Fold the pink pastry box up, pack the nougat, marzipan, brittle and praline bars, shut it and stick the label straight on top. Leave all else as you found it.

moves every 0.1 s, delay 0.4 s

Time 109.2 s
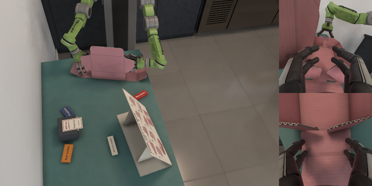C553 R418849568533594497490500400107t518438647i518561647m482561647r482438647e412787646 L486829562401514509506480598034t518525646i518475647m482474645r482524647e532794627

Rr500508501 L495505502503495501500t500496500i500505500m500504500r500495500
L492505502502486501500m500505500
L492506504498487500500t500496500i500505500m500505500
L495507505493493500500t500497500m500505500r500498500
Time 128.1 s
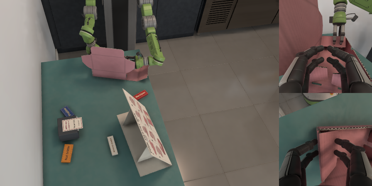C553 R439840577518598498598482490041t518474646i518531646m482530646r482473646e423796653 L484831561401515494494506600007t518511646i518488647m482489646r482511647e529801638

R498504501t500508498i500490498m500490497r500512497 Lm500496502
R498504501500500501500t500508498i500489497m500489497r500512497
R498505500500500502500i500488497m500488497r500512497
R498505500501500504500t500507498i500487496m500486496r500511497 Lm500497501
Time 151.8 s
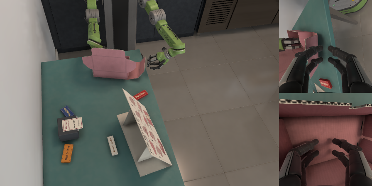C553 R457848567529596496595470490035t518475646i518526646m482526646r482474647e427796645 L533841569429570506570571494010t519512647i518487647m482487647r482514646e543785634

L477499501500499497500t500503501i500495502m500496502r500503502e486508510
L479492501500500494500t500502501m500496502r500503502
L483487501500500492500m500494502
L490490500i500497501m500495502
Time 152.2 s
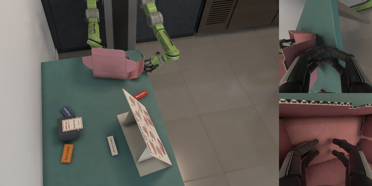C553 R457848567530595496595470490035t518475646i518526646m482526646r482474647e427796645 L520849571423563506563577495000t519509645i518493645m482492645r482508645e539792635

L496497500500500498500i500497501
Li500499501
Rt500491502
Rr500497501 Lt500503500i500498500m500496500r500503500
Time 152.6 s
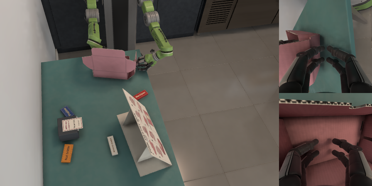C553 R457848567530595496595470490035t518475646i518526646m482526646r482474647e428796645 L512845571429570505570571495005t519511646i518490646m482490646r482511646e533794640

L497497500500500497500t500509500i500492500m500489500r500509500
Rt500491503 L494494500500500494500t500514500i500487499m500482499r500514500
L493493500499500494500t500517500i500483500m500475499r500517500
L493493501500500495500t500516500i500482500m500472498r500517500
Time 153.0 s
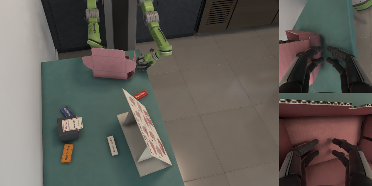C553 R457848567530595496595470490035t518475646i518526646m482526646r482474646e427796645 L512845571429570505570571495007t519511647i518488647m482488647r482511647e533794641

L492493500500501495500m500476498
L491494500500501496500m500483498r500507500
L490494500500500496500
L490493501500500495500i500499500m500496500
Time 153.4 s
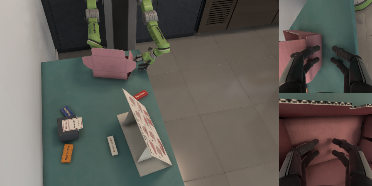C553 R457848567530595496595470490035t519475646i518526646m482526646r482474646e427796645 L510843571434575504575566494036t519527647i518475647m482471646r482525647e531794642

Rr500497502 L492493501500500496500m500499501
L492492500500500497500m500498502
L494490500500500497500m500496502
Rr500497501 L494488500499501496500m500494503
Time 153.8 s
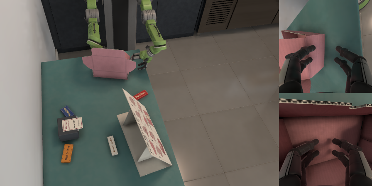C553 R457848567530595496595470490035t519475646i518526646m482526646r482474646e427796645 L507840571440580504580560494054t519535647i518465647m482456644r482534647e528793643

L492488500499501495500
L487490501500501494500
L480493501500500492500i500497500m500492502
L475497501500500491500
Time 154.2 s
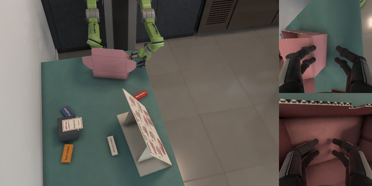C553 R457848567529596496595470490035t519475646i518526646m482526646r482474647e428796645 L506837572444583504583556494052t519535647i518467647m482464645r482535647e526792644

L472503501500500491500m500498501
L473508501500500491500m500501500
L483507501500500494500m500505499
Lm500506499
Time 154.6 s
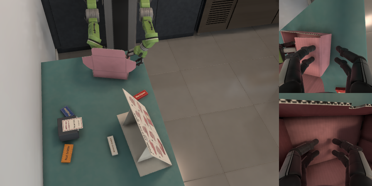C553 R457848567530595496595470490035t519475646i518526646m482526646r482474647e428796645 L500833572453588503588547493054t519535647i518465647m482459647r482535647e523790645

Li500501500m500505499
hold
Li500501501m500502500
Rt499491502
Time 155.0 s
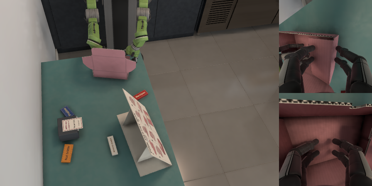C553 R457848567530595496595470490034t519475646i518526646m482526646r482474647e427796645 L491835573462593503592538493055t519535647i518464646m482461647r482535647e518791646

L498503500500500497500t500495500i500505500m500505500r500495500
L496508500500500493500i500501500m500505500
L496510500499500489500t500495500m500505500r500495500
Rr500496501 L497511500499500488500t500495499i500509498m500509498r500492498
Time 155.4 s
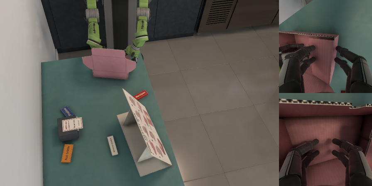C553 R457848567530595496595470490034t519475646i518526646m482526646r482474647e427796645 L491835573462593503592538493054t519535647i518465647m482464647r482535647e518791647

Rt499490502 L498511500500500490500t500495499i500510498m500508498r500492498
L500511500500500492500t500493498i500511498m500508498r500491498
L501510500500500493500t500493499m500507499r500491499
L501509500t500492499i500507499m500507499r500490499
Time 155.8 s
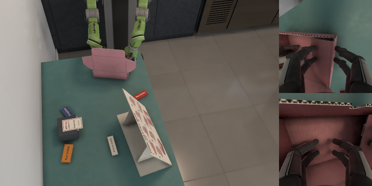C553 R457848567530595496595470490035t518475646i518526646m482526646r482474647e427796645 L491838573473596502596527493049t519531647i518467647m482468647r482531647e516792647

L501508501500500498500t500492499i500508499m500508499r500489498
L501507501t500491498i500509498m500509498r500488497
Rt500491502 L501506500t500491498i500510498m500510498r500487497
L501506500t500491498i500510497m500510498r500487497
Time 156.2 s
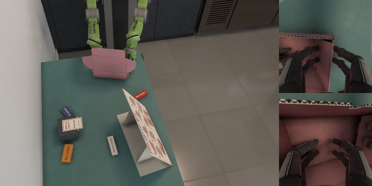C553 R457848567530595496595470490035t518475646i518526646m482526646r482474647e428796645 L492842573485599501599515493034t519525645i518476645m482476645r482525645e514793646

L501506501500500499500t500492498i500511497m500511497r500488497
L501507501500500497500t500492498i500513496m500512496r500488497
L501507500500500496500i500514495m500514495r500488497
Rr500496501 L501507500500500496500t500493497i500515494m500515494r500488497
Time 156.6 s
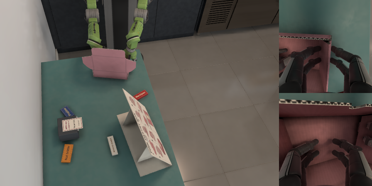C553 R457848567530595496595470490035t518475646i518526646m482526646r482474646e428796645 L493844572486599501599514493022t519519644i518481645m482481645r482519644e514794647

L500507501500500496500t500493498i500516494m500515494r500488497
L500507501501500496500t500493498i500516494m500515494r500488497
L500507500501500497500t500493498i500516493m500516494r500487496
Rt499491503 Lt500492497i500517493m500516493r500486495
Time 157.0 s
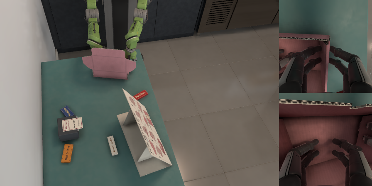C553 R457848567530595496595470490035t518475646i518526646m482526646r482474646e428796645 L494844572491600500599509493016t519515644i518483644m482483644r482515643e513794647

Lt500491497i500517493m500516493r500485495
L500505501t500491496i500517492m500516492r500484494
Rt500490503 Lt500490496i500518492m500517492r500483494
Li500519490m500518491r500483493
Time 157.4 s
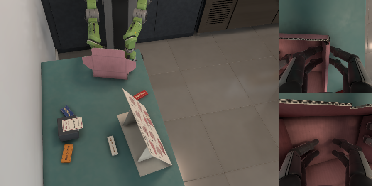C553 R457848567530595496595470490035t518475646i518526646m482526646r482474646e427796645 L494845572496600500600504493012t519514643i518487643m482486644r482513643e512794647

Lt500489496i500520490m500519491r500482493
Rt500492502 Lt500489495i500521489m500520490r500481492
R500496503t500503501i500495500m500495500r500505500 Lt500488495i500522489m500521490r500480492
R500473503t500510501i500489501m500489501r500511501 Lt500488494i500523487m500522488r500480491
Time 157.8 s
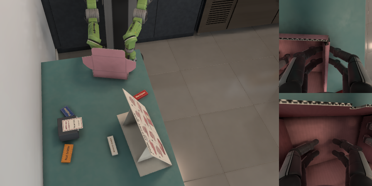C553 R457848567530595496595470490034t518475646i518526646m482526646r482474646e427796645 L494845572496600500600504493010t519513643i518487643m482487643r482512642e512794647

R505454499498501494500t500513500m500489501r500512500 Lt500487494i500524487m500523488r500479491
R512449496497501488500t500512499i500489500m500489500r500512500 Li500524486m500524487
R522461493496501480500t500514494i500481492m500481492r500519492 Lt500487494i500525485m500524486r500479490
R532477490495502473500t500503500i500497500m500497500r500503500 Li500526485m500525486r500478490
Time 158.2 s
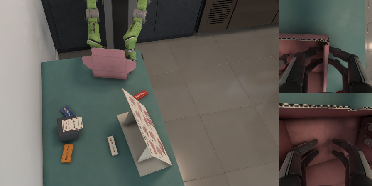C553 R457847568530595497595470490034t518474647i518524646m482524646r482475647e428796645 L494845572496600500600504493007t519511642i518489643m482488643r482511642e512794647

R537488487494503468500t500505498i500493497m500492497r500508497 Lt500486493i500527483m500526484r500477489
R540491486492503466500t500510496i500485493m500484493r500515493
R539495488493503469500t500501500i500498500m500498500r500502500 Lt500485493i500528482m500527483r500476488
R538500491494503476500t500496502i500505503m500505502r500495502
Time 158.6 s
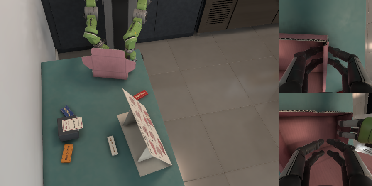C553 R465828564549586491586450490000t518492644i518507644m482507644r482493644e426791645 L494846572496600500600504493005t519510642i518489643m482489643r482510641e512794647

R536506494496502484500
R533510497
R523510499499501497500m500502501
R510505500
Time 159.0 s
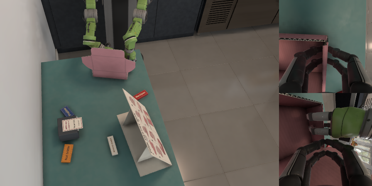C553 R483824558581555481556417495000t518493645i518506644m482506645r482493645e425797646 L494846572496600500600504493004t519509641i518490642m482490643r482509641e512795647

hold
R500500501i500501500 Li500528481m500528483r500478490
hold
hold
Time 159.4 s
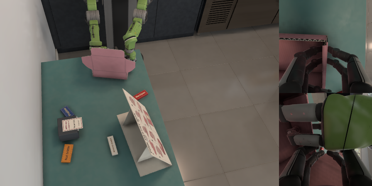C553 R495828556586546478547412496005t518490646i518510646m482511646r482489646e428799646 L494846572496600500600504493003t519509641i518490642m482490643r482508641e512795647

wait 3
R500505501 Lt500489495i500526483m500525485r500481492
R500510501 Lt500495499i500518489m500517491r500490497
R498512501 Lt500500501i500512493m500510495r500497501
R497515501t500497501r500497502 Lt500503502i500508496m500506497r500501502
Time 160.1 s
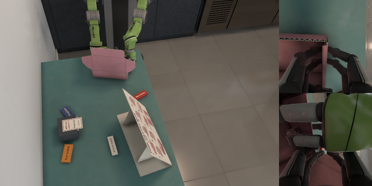C553 R495828556586546478546411497006t518489646i518511647m482511647r482489646e428800646 L494846572496600500600504493003t519509641i518490642m482490643r482509641e512795647

R497519501r500494503 Lt500504501i500504497m500502498r500503502
R497521501t500490504r500490504 Lt500504501i500501499m500499500r500503501
R498520501t500485506i500499500r500486506 Lt500503501i500498500m500497501r500503501
Rt500482508r500483507 Lt500497500i500501501m500501501r500495498
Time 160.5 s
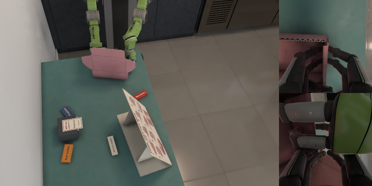C553 R494830556586545477546411497000t518495644i518511647m482511647r482495644e428800646 L494846572496600500600504493005t519511643i518490642m482490643r482511643e512795647

Rt500479508r500480507 Lt500497500i500500502m500501501r500495499
Rt500477508r500479507 Lr500496499
Rt500475508r500477507 Li500501501r500497500
Rt500473509r500475508 Lt500499501i500502500m500502500
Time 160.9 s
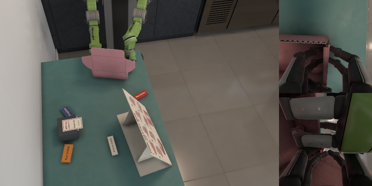C553 R494832556586545477546411497000t519501641i518513647m482513647r482500642e428801646 L494846573496600500600504493011t519516644i518490642m482489643r482514644e512795647

Rt500471509r500474508
Rt499470509r500473508 Lt500498500
Rt499469508r500472507 Lt500497500i500502500m500503500r500496499
Rt499468508r500472507
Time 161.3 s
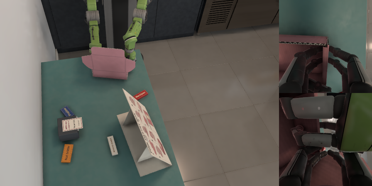C553 R494832555586545477546411497000t519498643i518512647m482512647r482497643e428800645 L494846573496600500600504493008t519513644i518489644m482489644r482512644e512795647

R499520502t499467507r500472506 Lt500494498i500509497m500509497r500490497
Rt499467507r500471506 Lt500488494i500517492m500517492r500482492
Rt499467507 Lt500487493i500519490m500519490r500480490
Rt499466506r500471505 Li500518491
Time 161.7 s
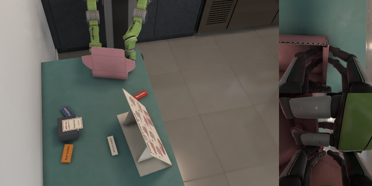C553 R494831555586545477546411497000t519495645i518512647m482511647r482494645e428800645 L494846573496600500600504493007t519512645i518489644m482489645r482512645e512795647

hold
Rt498466506r500471505 Lm500518491
Rt498466506
hold
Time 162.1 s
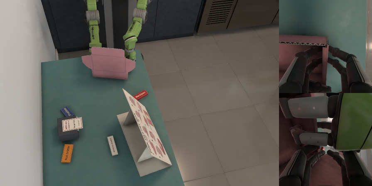C553 R494830555586545477546411498003t519493645i518512647m482511647r482491646e428800645 L494846573496600500600504493004t519511645i518491644m482490644r482510645e512795647

hold
R491503505t498461504i500505500m500505500r500466503 Lt500494497i500509496m500510496r500490496
R481484508t498456502i500510500m500510500r500459501 Lt500499500i500501500m500501500r500499500
R466479511501499501500t500458499i500515500m500516500r500459497 Lt500501500i500499500m500499500r500501500
R454481514499498502500t501474497i500518500m500518500r500482496 L500501499500500499500t500502500i500499500m500499500r500502500
R449483517497494507500t501503498i500519500m500519500r500502498 Lt500502500i500498500m500498500r500502500
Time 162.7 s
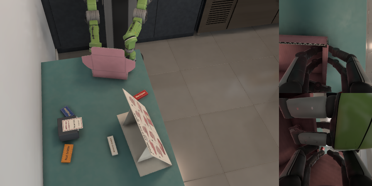C553 R494830555586545477545411497004t519491646i518512647m482511647r482490647e428800645 L494846573496600500600504493004t519511645i518491644m482490644r482510644e512795647

R449486521497489513500i500519500m500518500r500508500 L500495502t500503500i500498500m500498500r500503500
R451487522496483520500t501509500r500508500 L501477502t500510501i500488501m500489501r500511501
R453489523494479526500t501504500 L503458501t500516501i500483501m500483501r500516501
R455490520494477529500 L510451501500499500500t500520501i500479501m500479501r500520501
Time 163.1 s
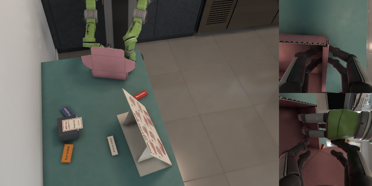C553 R481823560585548478548412496063t517446647i518525647m482525647r482447647e423801651 L494847572496600500600504493008t519512645i518489645m482488645r482512645e512795647

R456491516494477530500 L520454502500497500500t500520501i500479501m500479501r500521501
R457493508494477531500m500501500 L533466503501495500500t500517501i500481501m500481501r500519501
R459495501494476531500 L545479505501494499500
R460496495494476531500 L551487505501493499500m500493500r500507500
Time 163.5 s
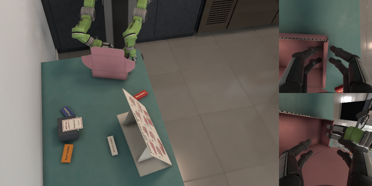C553 R459818570573568492569429514071t518455647i518543647m482542647r482456646e419795650 L494837572496600500600504493027t519522646i518480645m482479646r482521646e512790646

R462497493494478529500 L553490505501492499500i500497500
R477498496496486519500e506484499 L552491505500492498500e509497499
R491499500 L552491505500492498500
L552491505500492498500
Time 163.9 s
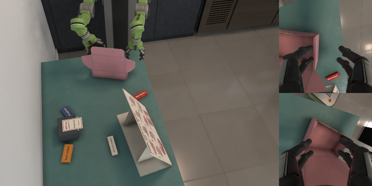C553 R440816575537593504582465545072t519456647i518544647m482543647r482456646e420784645 L508822573497600499600503499071t519544647i518457647m482457647r482543647e516782647

L548491505500493498500
L529494503500496499500
hold
L500500501
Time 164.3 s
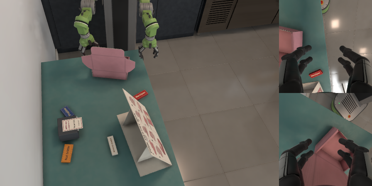C553 R429816573510599504577490563072t519456647i518544647m482543647r482456646e422777644 L531818574498600499599502511075t519545647i518454647m482454647r482546647e523780647

R499499501 L499499501500500499500
hold
hold
hold
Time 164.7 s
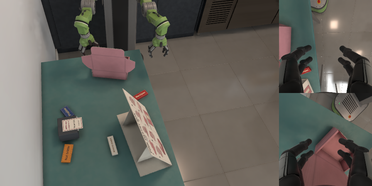C553 R429816573509599504577490563072t519456647i518544647m482543647r482456646e422777644 L544816574499600500598502518075t519545647i518454647m482454647r482546647e528778646

L500499502
hold
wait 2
R500498501 L499498501
R500494501 L499494501
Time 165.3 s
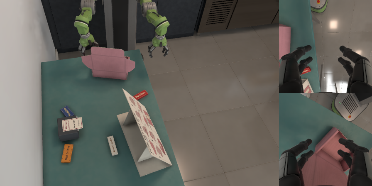C553 R429816573509599504577490563072t519456647i518544647m482543647r482456646e422777644 L544816574499600500598501518075t519545647i518454647m482454647r482546647e528778646

R499488501e500488499 L500488501e500488498
R499481501e500482499 L500481501e500481499
R499476502e500478499 L500476501e500477498
R500473502e500475499 L499473502e500474498
R500474501e500475498 L499473501e500475498
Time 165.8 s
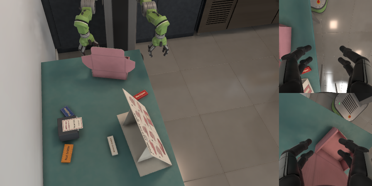C553 R429814573509599504577490563072t519456647i518544647m482543647r482456646e422776644 L544814574499600500598501517075t519545647i518454647m482454647r482546647e528777646

R500477501e500478498 L499477501e500478498
R500479501e500479499 L500479501e500479498
R500478501e500478499 L500477501e500478499
R499477501e500478499 L500477501e500478499
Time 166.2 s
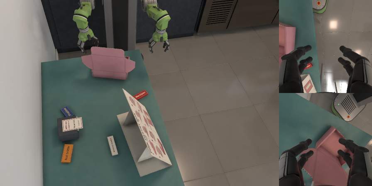C553 R429803573509600504577490563072t519456647i518544647m482543647r482456646e422766644 L544803574499600500598501518075t519545647i518454647m482454647r482546647e528767646

R499478501e500479499 L499478501e500478499
R499477501e500478499 L499478502e500478499
R500477502e500478499 L500476502e500478498
R500479502e500479499 L500478501e500479498
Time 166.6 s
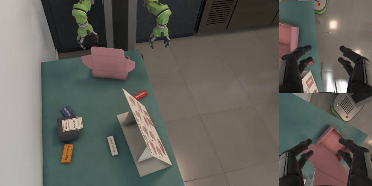C553 R429794573509599504577490563072t519456647i518544647m482543647r482456646e422756644 L544794574499600500598501518075t519545647i518454647m482454647r482546647e528757646

R500479501e500480499 L500479501e500480498
R499479501e500480498 L499480501e500480498
R499480501e500481499 L499480501e500480499
R500483501e500483499 L499483501e500483499
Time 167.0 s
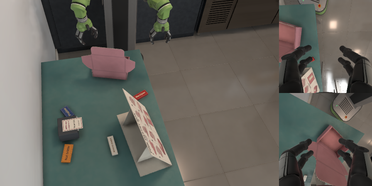C553 R429784573509599504577490563072t519456647i518544647m482543647r482456646e422747644 L544784574499600500598501518075t519545647i518454647m482454647r482546647e528748646

R500488501e500487499 L500488502e500487499
Re500495499 L500494502e500494499
Re499499499 Le500498499
hold
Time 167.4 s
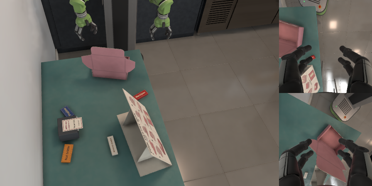C553 R429776573509599504577490563072t519456647i518544647m482543647r482456646e422738644 L544776574499600500598501518075t519545647i518454647m482454647r482546647e528739646

R499498501
hold
hold
R500499502 B499504499
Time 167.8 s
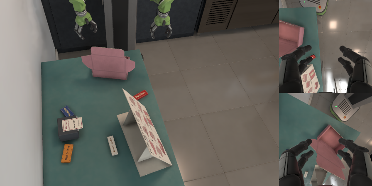C553 R429774573509599504577490563072t519456647i518544647m482543647r482456646e422735644 L544774574499600500598501518075t519545647i518454647m482454647r482546647e528735646

B499510498
B499518497
B500525496
B499533495
B499540493
